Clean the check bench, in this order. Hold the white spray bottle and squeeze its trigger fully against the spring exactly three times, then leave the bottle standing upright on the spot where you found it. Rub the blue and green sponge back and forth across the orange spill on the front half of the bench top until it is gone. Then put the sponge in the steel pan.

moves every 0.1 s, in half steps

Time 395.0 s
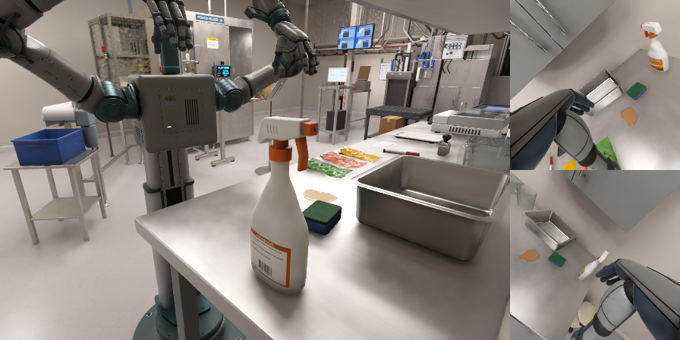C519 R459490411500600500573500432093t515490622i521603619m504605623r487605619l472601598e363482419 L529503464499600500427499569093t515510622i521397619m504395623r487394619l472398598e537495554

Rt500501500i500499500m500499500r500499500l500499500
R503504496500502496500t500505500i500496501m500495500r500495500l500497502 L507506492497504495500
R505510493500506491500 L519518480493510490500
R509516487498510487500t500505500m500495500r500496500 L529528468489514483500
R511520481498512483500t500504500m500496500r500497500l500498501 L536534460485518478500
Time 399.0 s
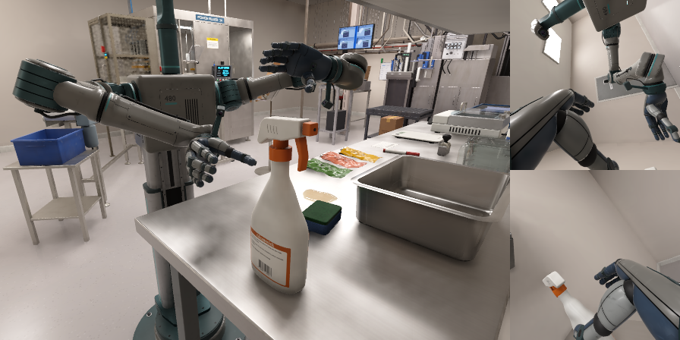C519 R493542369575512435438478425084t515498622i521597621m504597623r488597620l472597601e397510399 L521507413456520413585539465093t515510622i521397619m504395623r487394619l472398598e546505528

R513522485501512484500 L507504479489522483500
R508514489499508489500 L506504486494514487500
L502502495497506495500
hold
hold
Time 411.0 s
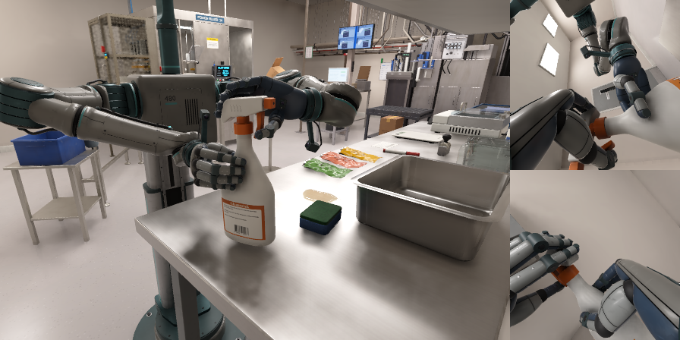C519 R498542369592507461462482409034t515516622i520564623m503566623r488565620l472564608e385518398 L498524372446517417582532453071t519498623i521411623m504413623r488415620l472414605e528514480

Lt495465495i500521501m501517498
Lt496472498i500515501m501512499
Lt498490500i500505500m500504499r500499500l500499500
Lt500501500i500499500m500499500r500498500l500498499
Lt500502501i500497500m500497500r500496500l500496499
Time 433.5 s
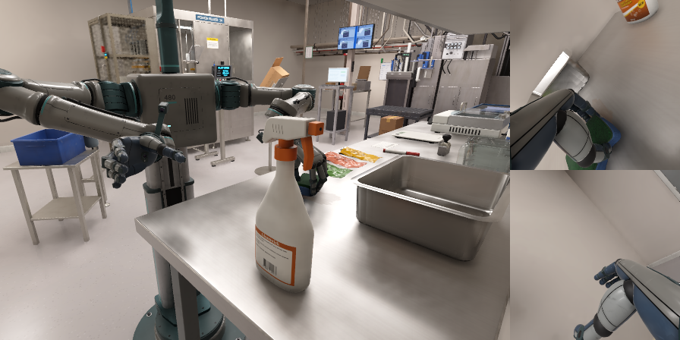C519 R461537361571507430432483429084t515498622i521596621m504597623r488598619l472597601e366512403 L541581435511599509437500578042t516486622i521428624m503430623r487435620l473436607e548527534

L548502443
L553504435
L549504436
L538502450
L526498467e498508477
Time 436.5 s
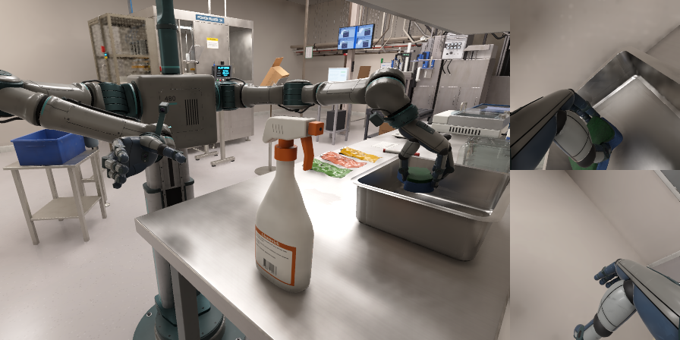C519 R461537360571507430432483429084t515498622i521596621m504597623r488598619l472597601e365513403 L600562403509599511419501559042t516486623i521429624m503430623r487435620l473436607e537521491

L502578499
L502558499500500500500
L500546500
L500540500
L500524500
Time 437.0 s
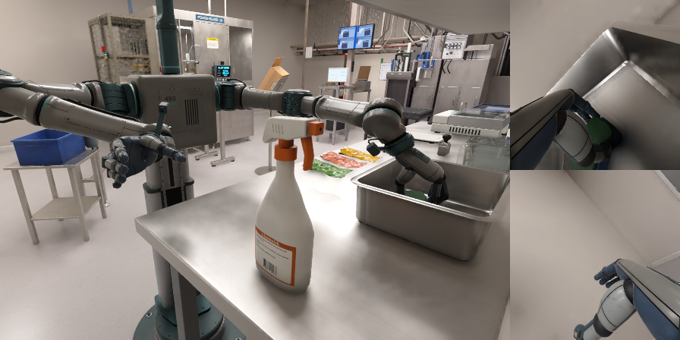C519 R461537361571507430432483429084t515498622i521596621m504597623r488598619l472597601e365513403 L601578403508599511419500559042t516486623i521429624m503430623r487435620l473436607e537528490

hold
hold
hold
hold
Lt500498500i500498500m501496500r500495500l499493500
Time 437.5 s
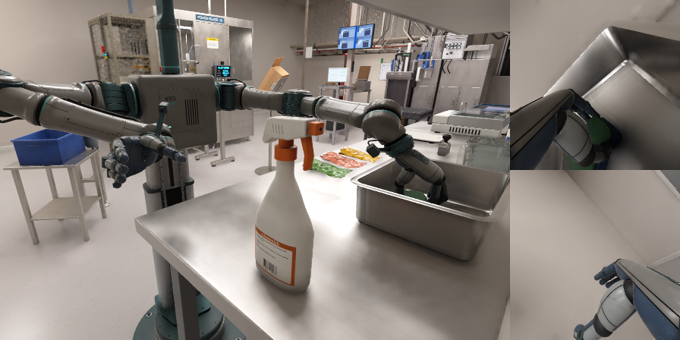C519 R461537361571507430432483429084t515498622i521596621m504597623r488598619l472597601e365513403 L600579403508599511419500559043t515487623i521428624m503429623r487435620l473435607e537528490

L500502500t499506500i500487500m500485501r500484501l499484499
Lt500510499i500481498m500482500r501478500l499480498
Lt500509499i500484498m500483499r501482499l499480496
Lt500507499i500490498r500486498l500487496
Lt500503499i500497499m500496499r500493499l501493497
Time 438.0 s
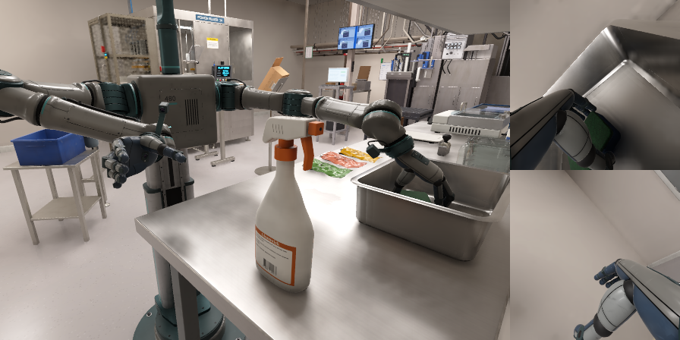C519 R461537360571507430432483429084t515498622i521596621m504597623r488598619l472597601e365513403 L600579403508599511419500559077t515499622i521406622m504407623r488408620l472409603e537529490

Lt499500500
L500494500t500499500i500501500
L500472500
L500446500
L498422501499500498500
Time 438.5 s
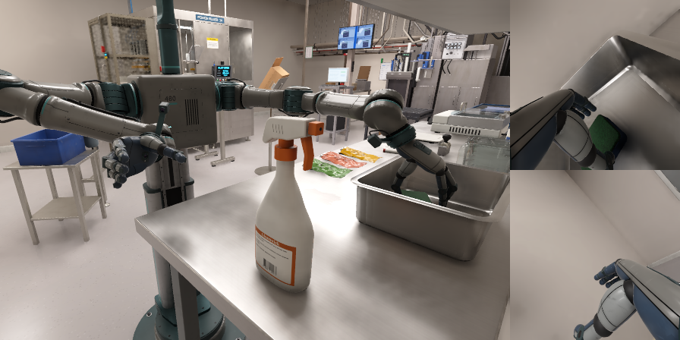C519 R461537360571507430432482429084t515498622i521596621m504597623r488598619l472597601e365513403 L600571403509599511419501559076t515498622i521407622m504407623r488406619l473407603e537526491

L499404503
L496396506496500497500e503462507
L489398510e505464520
L470420530499500498500
L450438553
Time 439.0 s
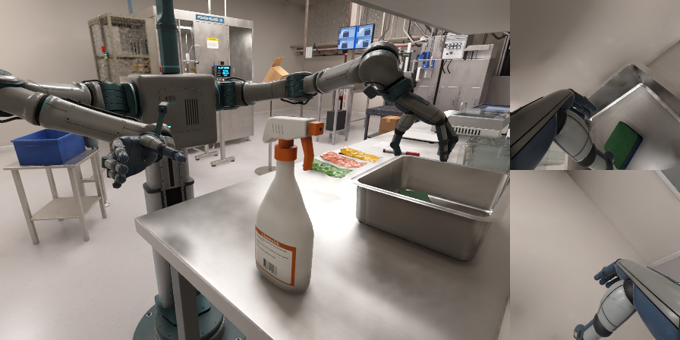C519 R461537360571507430432483429084t515498622i521596621m504597623r488598619l472597601e365513403 L596546408511599509419504559076t515498622i521407622m504407622r488406619l473407603e540515496

L438466570
L432478575
L430488572
L435488567e513500574
L446490557
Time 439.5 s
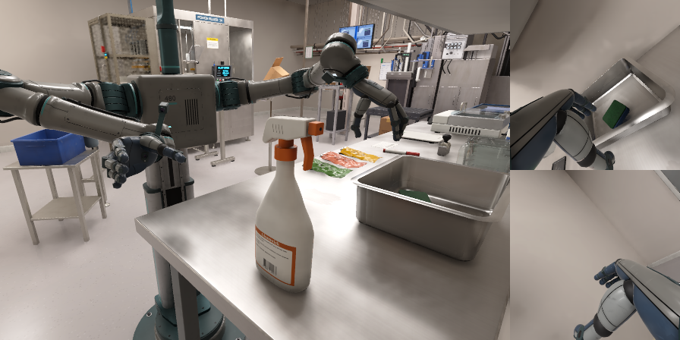C519 R461537361571507430432482429084t515498622i521596621m504597623r488598619l472597601e365513403 L579541425511599508419505559076t515498622i521407622m504407622r488406619l473407603e547513521

L462494541
L479498521
hold
hold
hold
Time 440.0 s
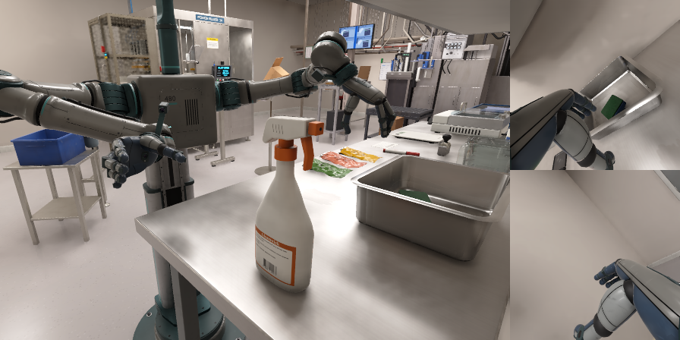C519 R461537360571507430432483429084t515498622i521596621m504597623r488598619l472597601e365513403 L574540430510599509419503559076t515498622i521407622m504407622r488406619l473407603e547513526

hold
hold
hold
hold
hold
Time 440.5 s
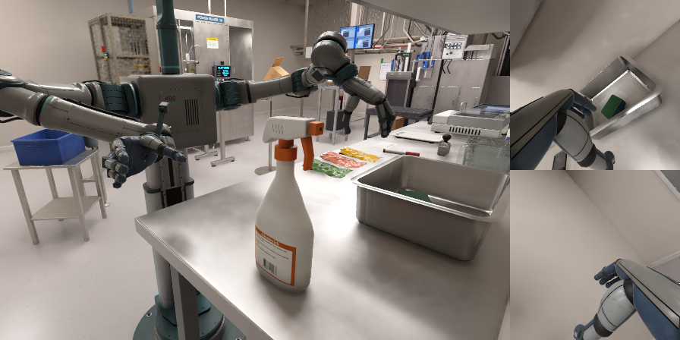C519 R461537360571507430432483429084t515498622i521596621m504597623r488598619l472597601e365513403 L574540430510599509419503559076t515498622i521407622m504407622r488406619l473407603e547513526

hold
hold
hold
hold
hold
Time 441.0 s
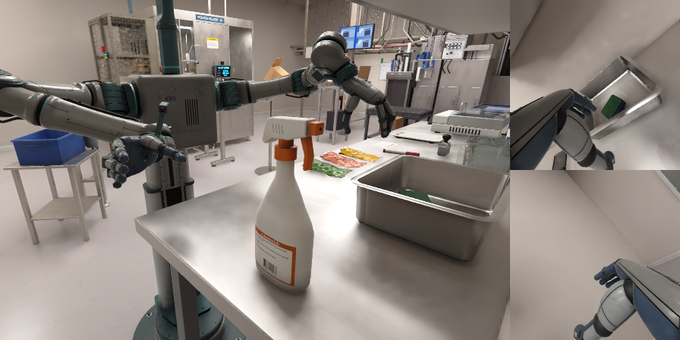C519 R461537361571507430432483429084t515498622i521596621m504597623r488598619l472597601e365513403 L574540430510599509419503559076t515498622i521407622m504407622r488406619l473407603e547513526

hold
hold
hold
hold
hold
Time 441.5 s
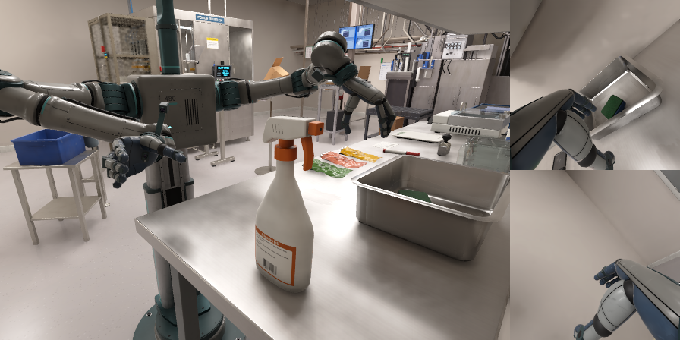C519 R461537361571507430432483429084t515498622i521596621m504597623r488598619l472597601e365513403 L574540430510599509419503559076t515498622i521407622m504407622r488406619l473407603e547513526

done
